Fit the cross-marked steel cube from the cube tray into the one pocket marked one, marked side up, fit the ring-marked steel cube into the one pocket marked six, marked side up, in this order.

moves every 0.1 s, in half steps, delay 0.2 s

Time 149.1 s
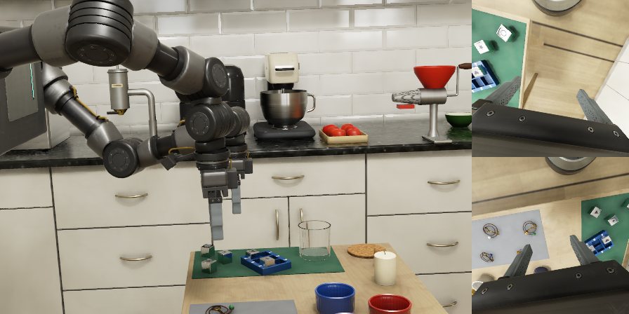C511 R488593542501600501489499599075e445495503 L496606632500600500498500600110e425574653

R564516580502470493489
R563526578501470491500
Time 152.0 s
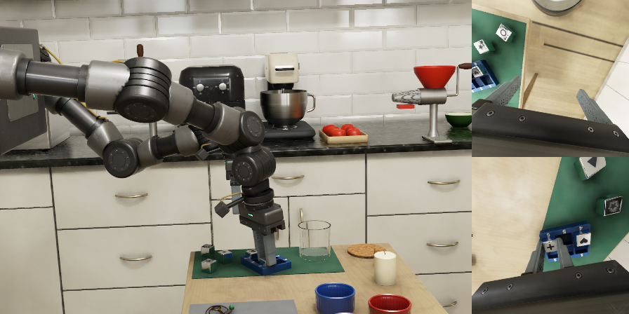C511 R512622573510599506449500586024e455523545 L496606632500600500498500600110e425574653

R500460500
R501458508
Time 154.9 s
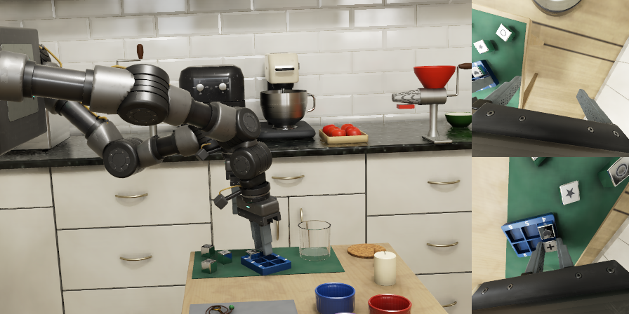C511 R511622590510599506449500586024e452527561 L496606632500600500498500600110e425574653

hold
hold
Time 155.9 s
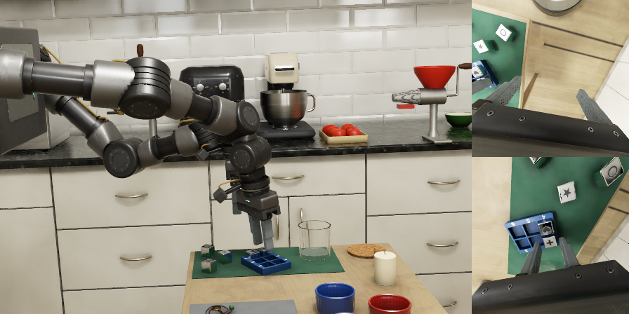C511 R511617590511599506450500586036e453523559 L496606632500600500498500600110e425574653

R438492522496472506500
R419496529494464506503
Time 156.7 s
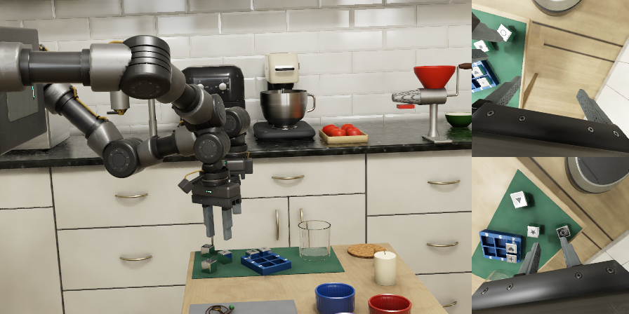C511 R483615600502600501417501556040e455513554 L496606632500600500498500600110e425574653

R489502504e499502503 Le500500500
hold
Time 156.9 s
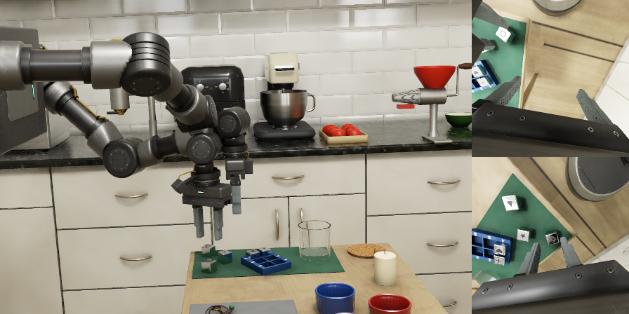C511 R479616602501600500413500550040e455511556 L496606632500600500498500600110e425574653

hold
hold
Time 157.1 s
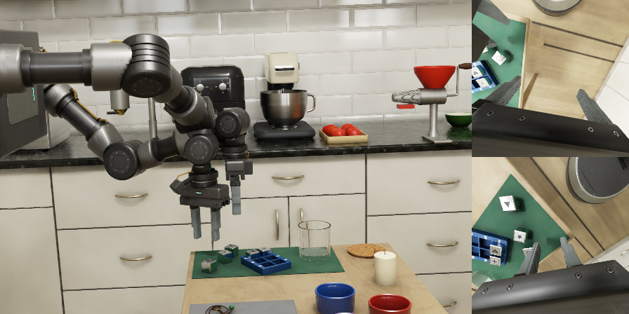C511 R478616602500600500413500549040e455512556 L496606632500600500498500600110e425575653

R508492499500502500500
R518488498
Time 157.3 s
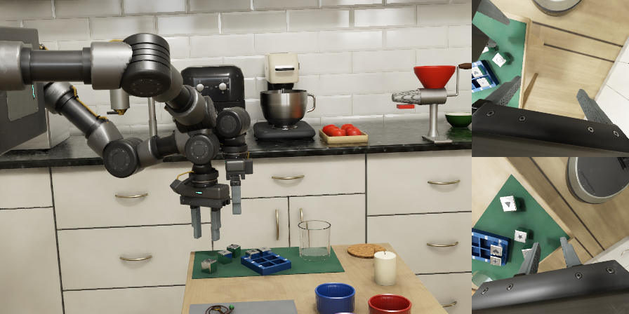C511 R478616602500600500413500549040e455512557 L496606632500600500498500600110e425574653

R534490495500504500500
R546496491500506500500
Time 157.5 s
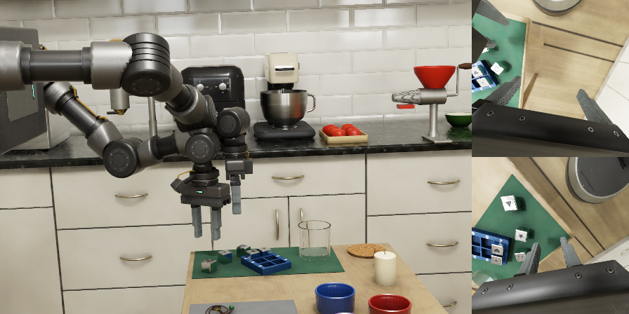C511 R479615602500600500413500549040e455512557 L496606632500600500498500600110e425574653

R554502491500508500500
R554506493502508499500
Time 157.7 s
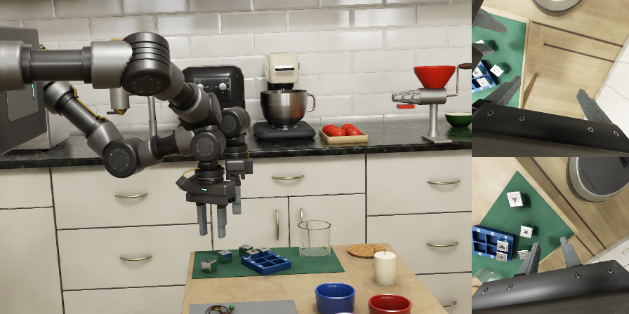C511 R483614601500600500414500551040e454511557 L496606632500600500498500600110e425574653

R542508495
R528506495499504498500e496522512
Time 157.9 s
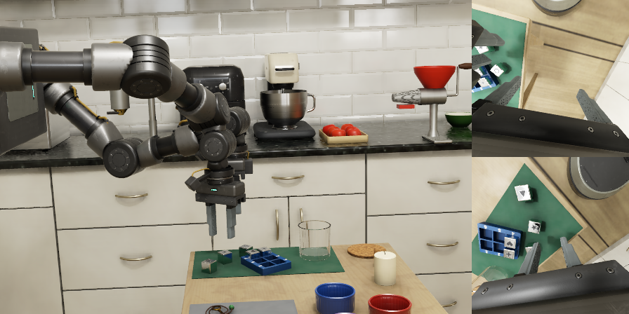C511 R488615600500600500415500553040e454513559 L496606632500600500498500600110e425574653

R512504498
hold
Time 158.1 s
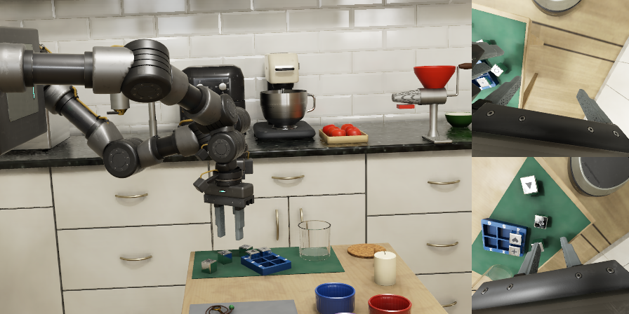C511 R492616600500600501416499554040e454515561 L496606632500600500498500600110e425574653

hold
hold
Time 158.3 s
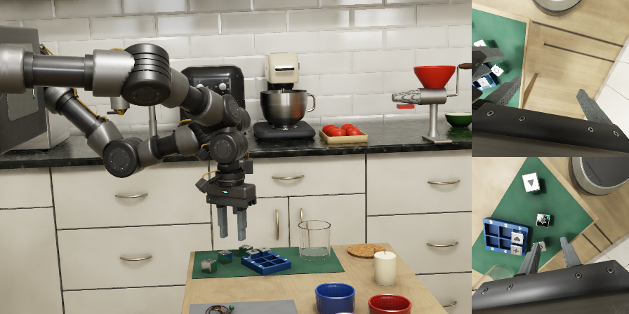C511 R494616599500600500417500555040e453517562 L496606632500600500498500600110e425574653

R500494500500494500500
R502490499500486500500
R504490499500474500500
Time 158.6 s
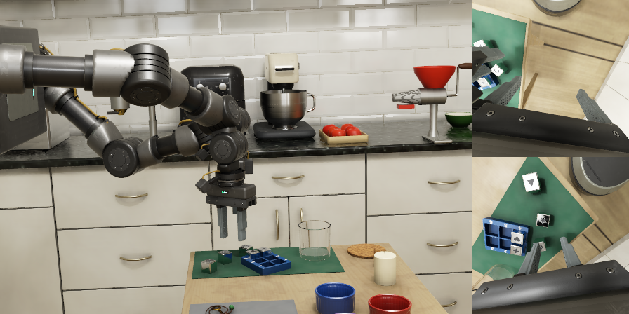C511 R493616600500600500416500555040e453516562 L496606632500600500498500600110e425574653

R506494498500462500500e501498502
R510498497500446500500
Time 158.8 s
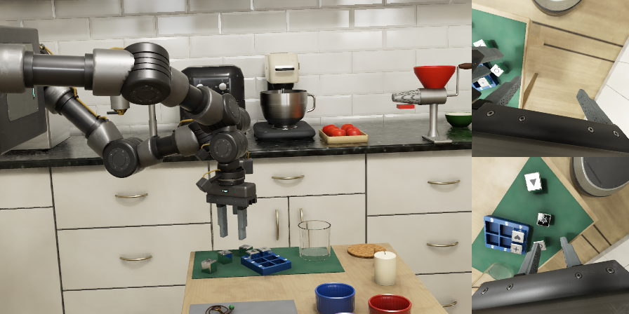C511 R494615600500600500414500551040e453516562 L496606632500600500498500600110e425574653

R511500496500432500500e500504506
R512500498500422500500e499508509
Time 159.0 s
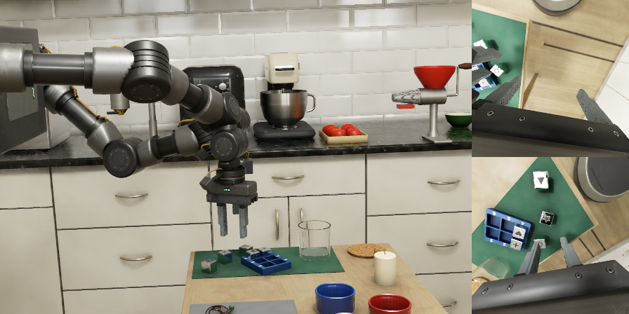C511 R494614599500600500408500540040e453515562 L496606632500600500498500600110e425574653

R512500498500420500500e499512509
R512502498500416500500e497510511
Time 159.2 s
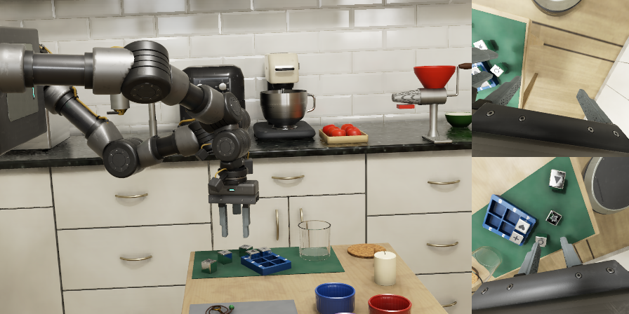C511 R496614599500600500401500511040e453516563 L496606632500600500498500600110e425574653

R512502498500416500500e498512513
R512504498500420500500e496514514
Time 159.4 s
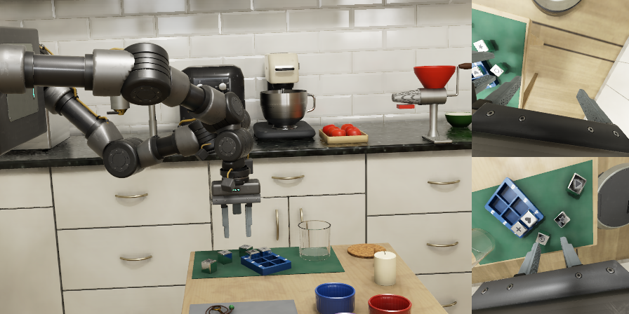C511 R497614599500600500402500483040e453517564 L496606632500600500498500600110e425574653

R512506498500426500500e497514516
R511506496499436498500e497512511
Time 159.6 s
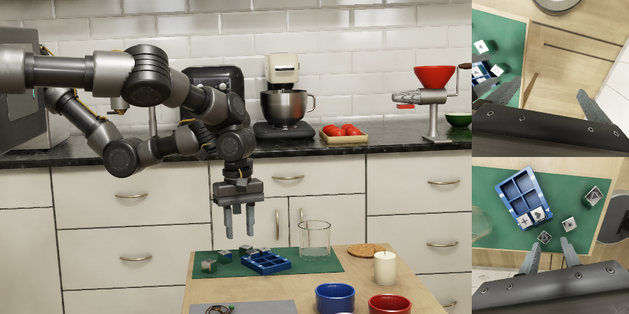C511 R498615599500600500408500461040e453518565 L496606632500600500498500600110e425574653

R508504499499448498500e496510508
R506504498500466500500
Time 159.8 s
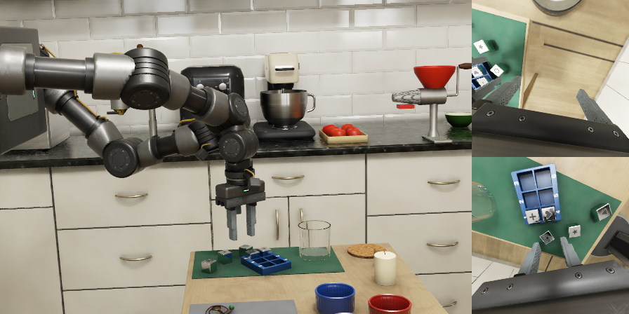C511 R499615598500600500421500439040e452519566 L496606632500600500498500600110e425574653

R502504499500480500500
R502500499500490500500
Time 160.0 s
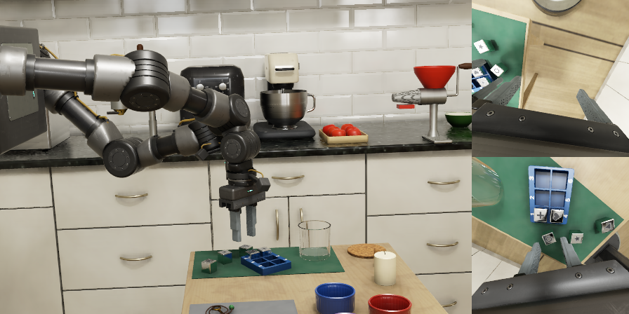C511 R500616598500600500435500424040e452520567 L496606632500600500498500600110e425574653

hold
hold
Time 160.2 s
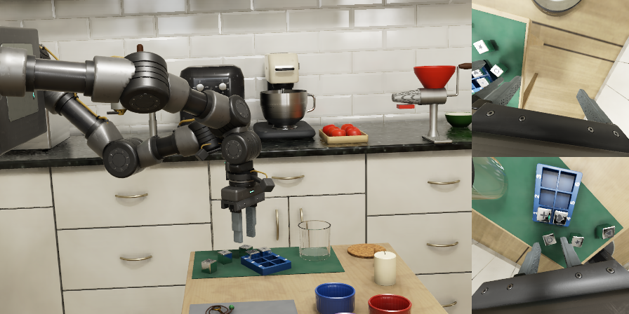C511 R500616598500600500441500419040e452521568 L496606632500600500498500600110e425574653

R500500500
hold
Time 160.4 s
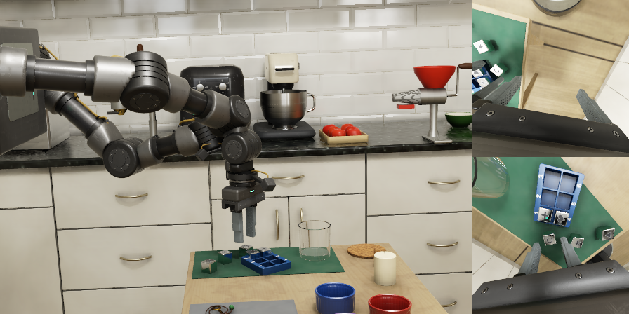C511 R501616598500600500442500418040e452520568 L496606632500600500498500600110e425574653

R500506500
R503516501
R503526501
R503528501
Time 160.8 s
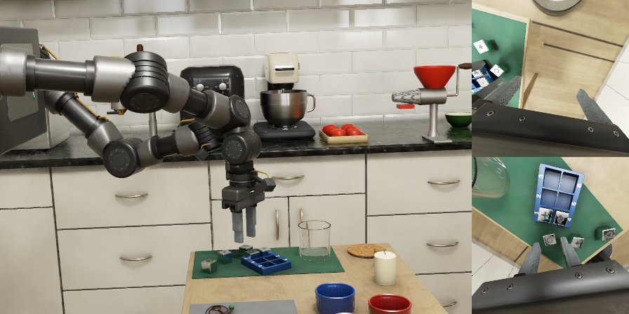C511 R501616598500600500442500419040e452521568 L496606632500600500498500600110e425574653

R500524500
R500514500
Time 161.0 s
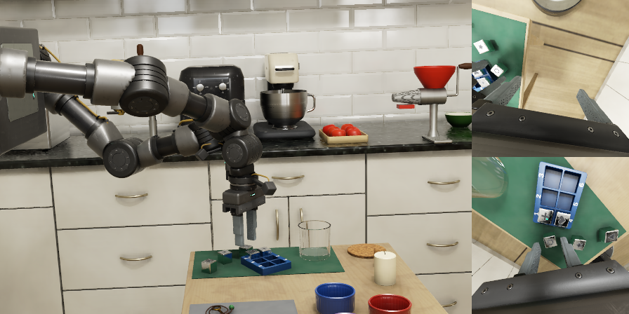C511 R501619598500600500442500418040e451523570 L496606632500600500498500600110e425574653

R498508501499500498460
R500506500
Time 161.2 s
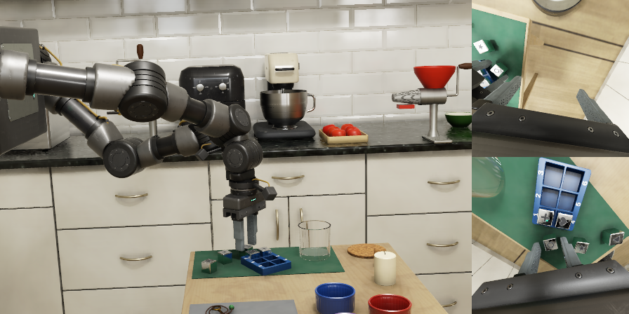C511 R501622598500600500442500419040e450526571 L496606632500600500498500600110e425574653

hold
hold
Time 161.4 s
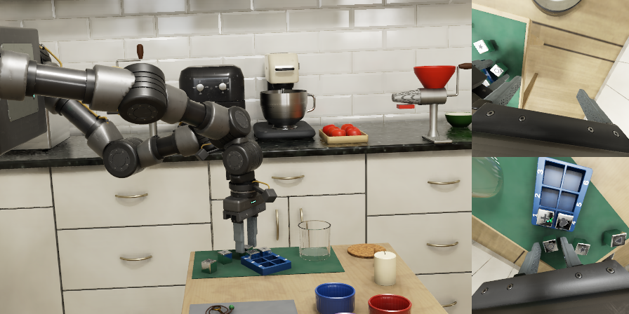C511 R501623598500600500442500419040e450527571 L496606632500600500498500600110e425574653

hold
hold
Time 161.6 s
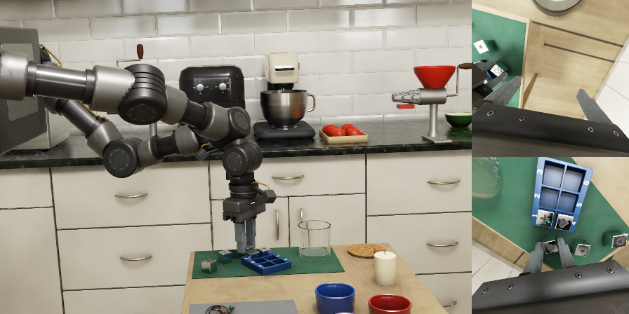C511 R501623598500600500442500419024e450527572 L496606632500600500498500600110e425574653

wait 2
R498490501
R498480501
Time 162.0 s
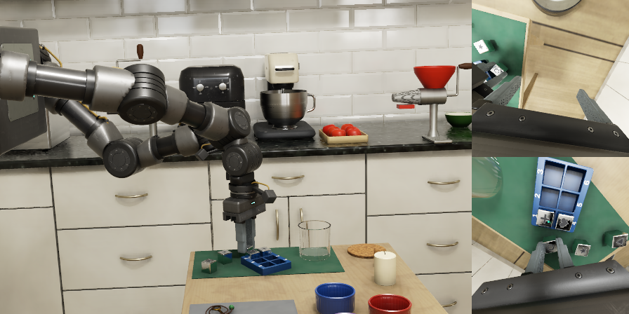C511 R501623598500600500442500419024e450527572 L496606632500600500498500600110e425574653

R500468500
R499462498
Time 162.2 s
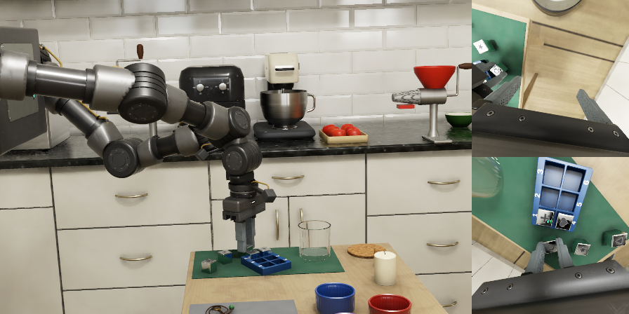C511 R501621598501600500442500418024e450525570 L496606632500600500498500600110e425574653

R505458490501504502500
R506462481501508502500
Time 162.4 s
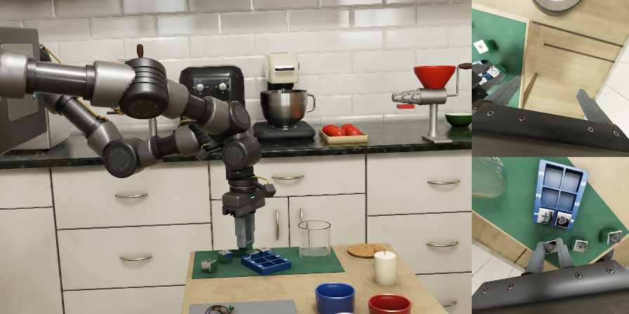C511 R501619598501600500442500419024e451524570 L496606632500600500498500600110e425574653

R515474462501518502500
R524488444500526500500
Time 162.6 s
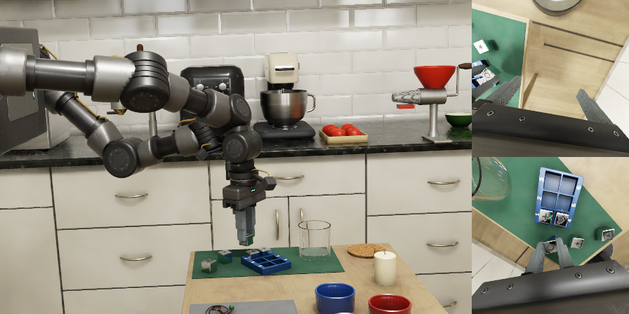C511 R502614597500600500441500420024e452520568 L496606632500600500498500600110e425574653

R530498431500534500500
R530502425500536500500
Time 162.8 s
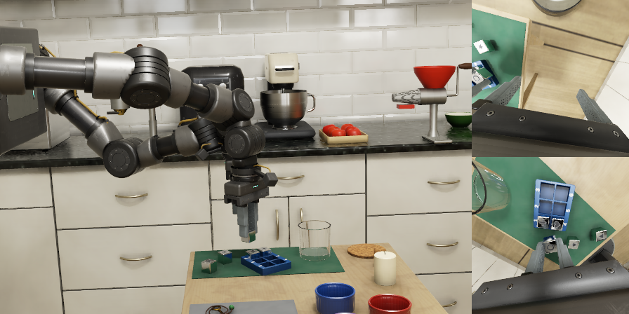C511 R504612591500600500433500426024e453519564 L496606632500600500498500600110e425574653

R529506429500534500500
R528506436500530500500
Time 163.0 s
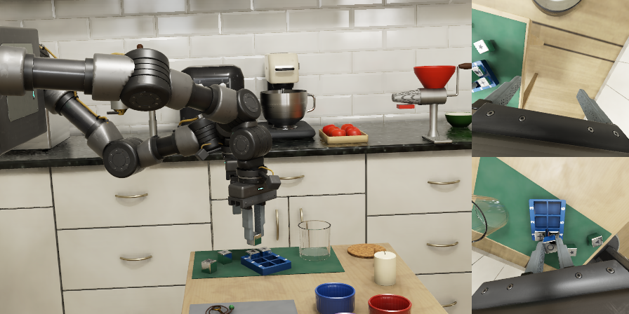C511 R507612584500600500424500435024e453520561 L496606632500600500498500600110e425574653

R520506453499522498500
R513504470499514498500
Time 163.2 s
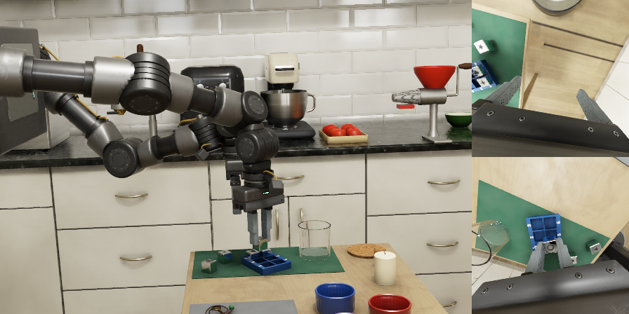C511 R510613579500600501419500442024e453521560 L496606632500600500498500600110e425574653

R506508485
R503508495
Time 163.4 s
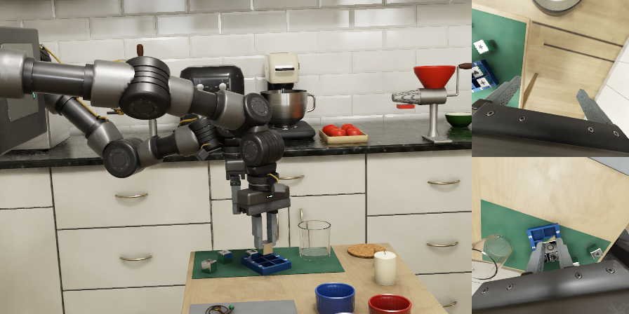C511 R512613574500600501415501447024e453523559 L496606632500600500498500600110e425574653

R500506500
hold
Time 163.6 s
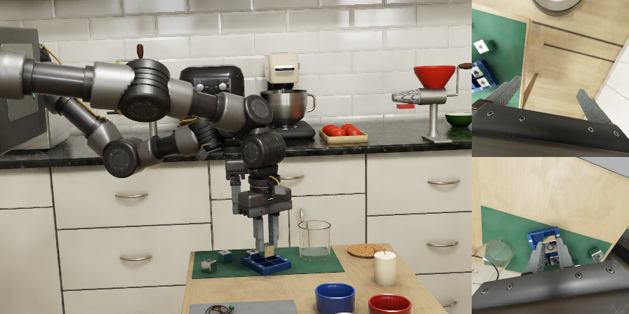C511 R512614573500600501414501449024e453524559 L496606632500600500498500600110e425574653

R498500501500502500500
hold
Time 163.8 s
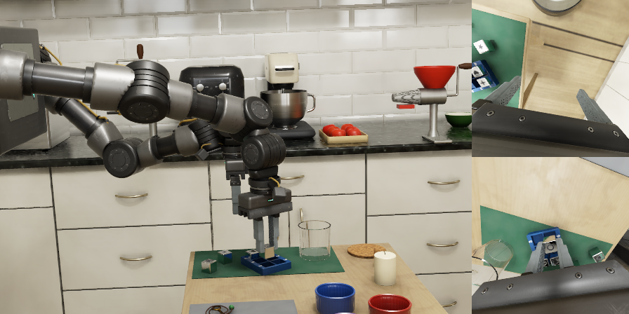C511 R512615573500600500414501449024e453525560 L496606632500600500498500600110e425574653

R500498500
hold
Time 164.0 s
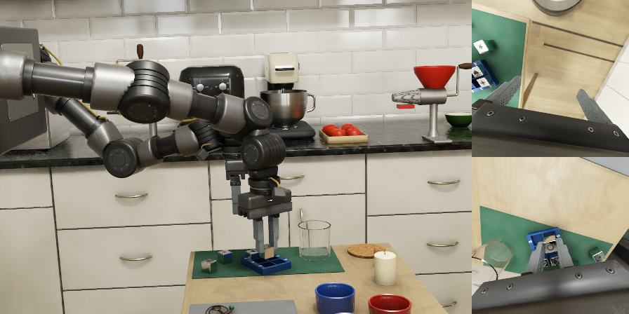C511 R512615573500600500414501450024e453525560 L496606632500600500498500600110e425574653

hold
R500508500
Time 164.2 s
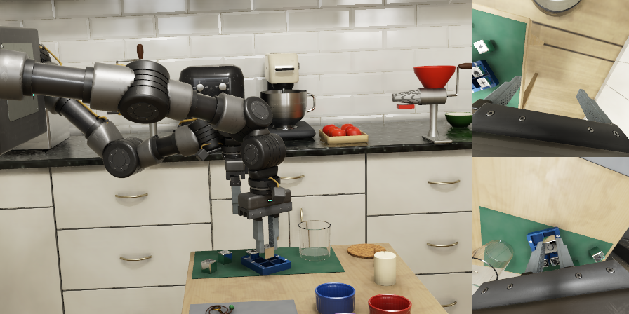C511 R512615573500600500414501450024e453525560 L496606632500600500498500600110e425574653

R500518500
R500522500
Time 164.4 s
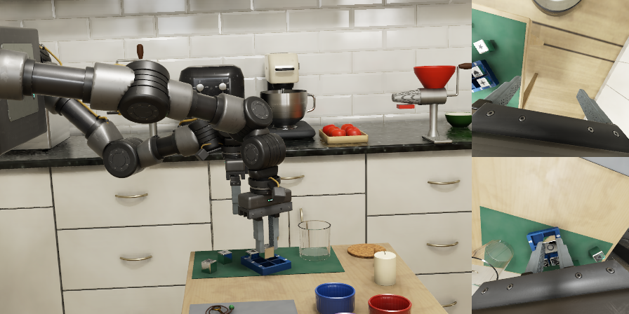C511 R512615573500600501414501450024e453525560 L496606632500600500498500600110e425574653

R500520500
R500518500
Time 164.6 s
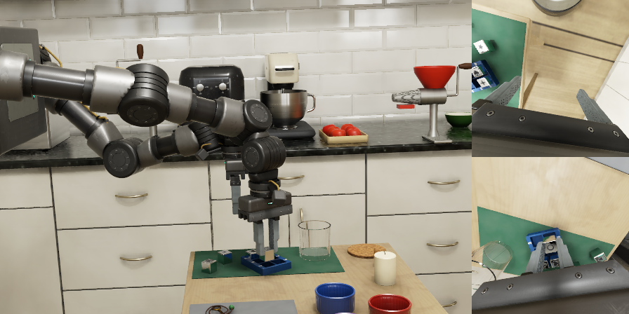C511 R512617573500600501414500450024e452527561 L496606632500600500498500600110e425574653

R500518500
R500516500
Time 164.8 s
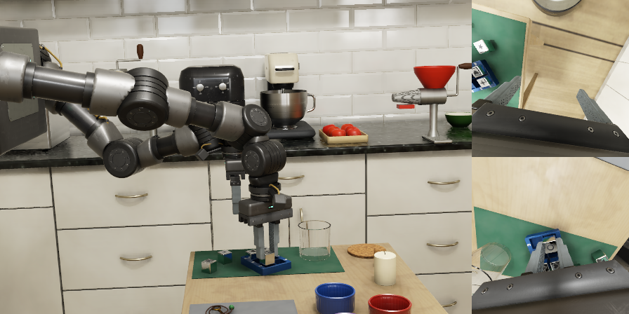C511 R512619573500600500414500450024e452529562 L496606632500600500498500600110e425574653

R500512500
R500508500
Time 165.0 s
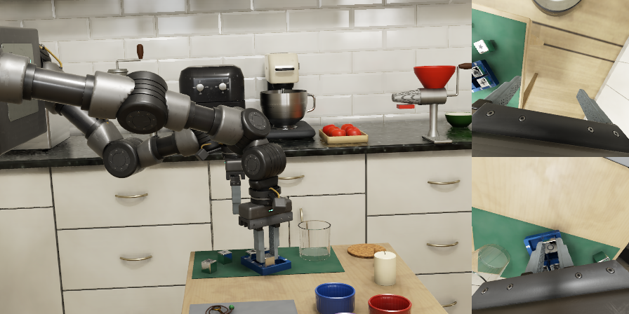C511 R512621573500600500414500450024e451530563 L496606632500600500498500600110e425574653

R500506500
hold
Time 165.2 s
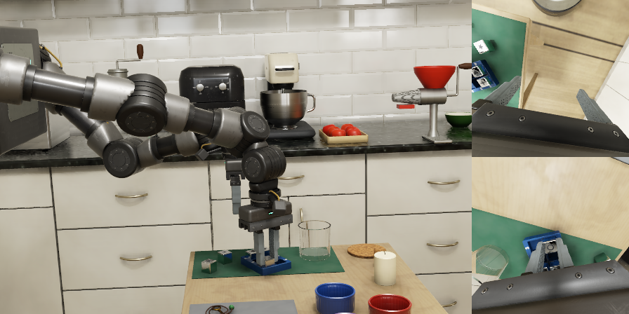C511 R512622573500600500414500450024e451532563 L496606632500600500498500600110e425574653

hold
hold
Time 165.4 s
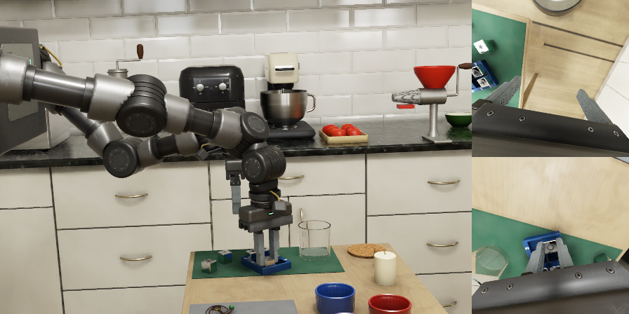C511 R512622573500600500414501450024e451532564 L496606632500600500498500600110e425574653

R500504500500500500512
hold
hold
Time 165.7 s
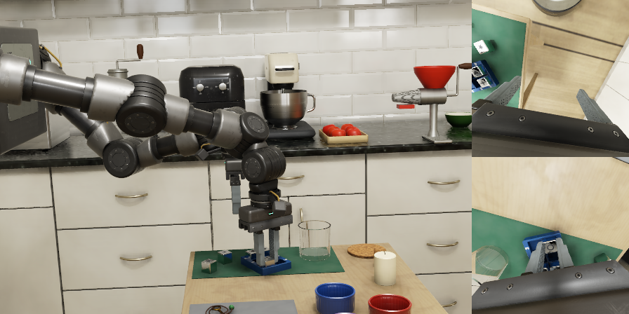C511 R512622573500600500414501450024e451532564 L496606632500600500498500600110e425574653

hold
R500494500
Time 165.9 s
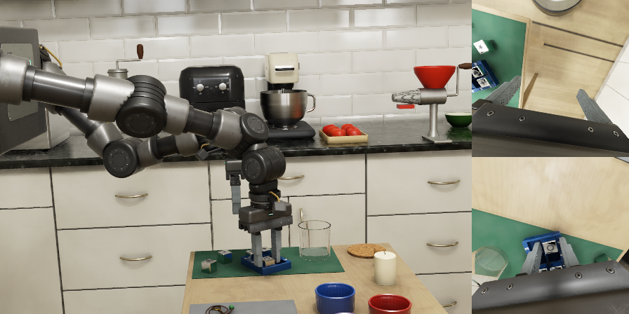C511 R512623573500600500414500450036e450532564 L496606632500600500498500600110e425574653

R498486501
R500468500
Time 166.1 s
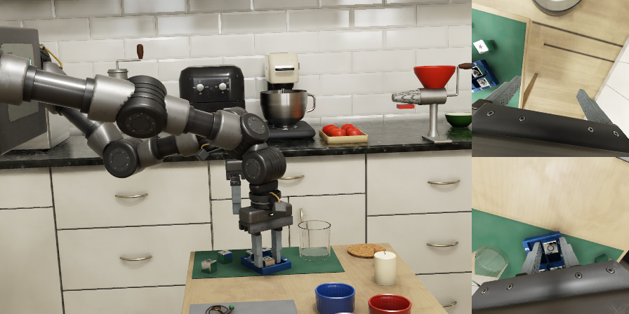C511 R512623573500600500414501450036e450533564 L496606632500600500498500600110e425574653

R499450498
R499430498500500500519
